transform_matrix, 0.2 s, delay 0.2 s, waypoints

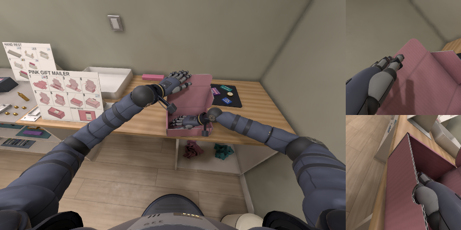R 516 -82 781, 4 7 -100, 36 93 8, 30, tips 56 104 74, 27 143 97, 4 154 102, -18 145 98, -40 123 85. L 575 -25 1022, 47 -29 -83, -63 54 -55, 31, tips 56 -104 75, 27 -143 96, 3 -155 100, -19 -147 96, -40 -123 84. Base. Head 0 49. Camera 125 1 1375, 66 0 -75, 0 -100 0
right matrix: -0.932 0.361 0.042 0.516 0.363 0.930 0.066 -0.082 -0.015 0.076 -0.997 0.781; gripper: 0.030; thumb: 0.056 0.104 0.074; index: 0.027 0.143 0.097; middle: 0.004 0.154 0.102; ring: -0.018 0.145 0.098; little: -0.040 0.123 0.085
left matrix: -0.611 -0.635 0.474 0.575 -0.788 0.543 -0.288 -0.025 -0.074 -0.550 -0.832 1.022; gripper: 0.031; thumb: 0.056 -0.104 0.075; index: 0.027 -0.143 0.096; middle: 0.003 -0.155 0.100; ring: -0.019 -0.147 0.096; little: -0.040 -0.123 0.084
base: 0.000 0.000 0.000
head: -0.001 0.849

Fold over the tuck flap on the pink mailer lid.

right matrix: -0.929 0.370 -0.003 0.515 0.370 0.929 0.001 -0.089 0.003 0.000 -1.000 0.766; gripper: 0.016; thumb: 0.055 0.104 0.074; middle: 0.002 0.125 0.123; ring: -0.018 0.144 0.098
left matrix: -0.601 -0.583 0.546 0.549 -0.787 0.548 -0.282 -0.028 -0.135 -0.600 -0.789 1.007; gripper: 0.030; thumb: 0.056 -0.104 0.074; index: 0.027 -0.143 0.097; middle: 0.004 -0.153 0.102; ring: -0.017 -0.147 0.096; little: -0.040 -0.123 0.085
